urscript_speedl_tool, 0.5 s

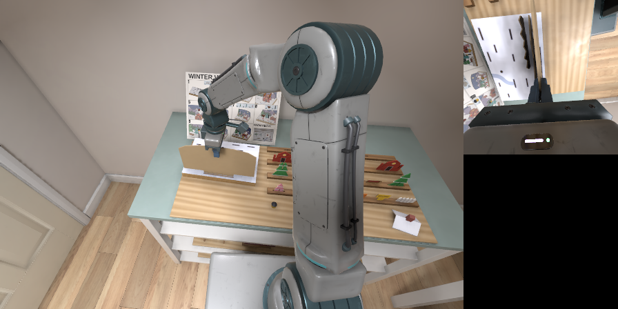R -52 570 485, -2 100 0, -16 0 -99, 2. Base. Camera 1543, 0 77 64, 100 0 0

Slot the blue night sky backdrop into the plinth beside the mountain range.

speedl(in_tool([0.000, 0.001, 0.017, 0.00, 0.00, 0.00]), a=5)
rq_move(255)
set_base([0.000, 0.000, 0.000])
